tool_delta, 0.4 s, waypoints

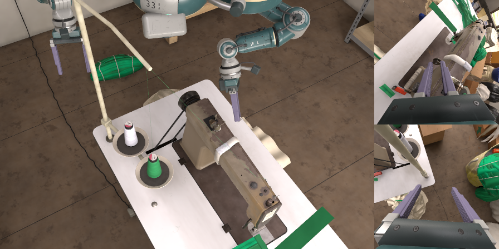R -339 941 849, 6 93 -37, -99 0 -15, 80. L 204 1016 727, 22 81 -55, -22 -51 -83, 19. Camera 1268, 3 83 56, 100 -4 0

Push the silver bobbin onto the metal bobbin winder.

R500500500 L468543455505527546494
